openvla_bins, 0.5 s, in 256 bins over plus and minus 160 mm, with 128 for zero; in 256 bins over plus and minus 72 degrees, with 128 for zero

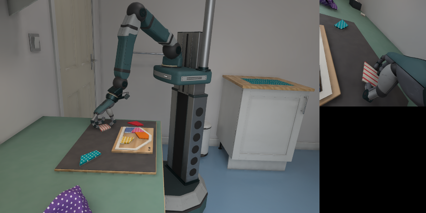R -272 103 1056, 8 98 16, -84 15 -53, 32, tips 16 14 109, 16 79 109, 6 44 74. Base. Camera 434, 5 -95 -29

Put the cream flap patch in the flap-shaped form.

128 132 129 127 128 129 36 129 132 127 129 123 127 128 128 126 128 128 128
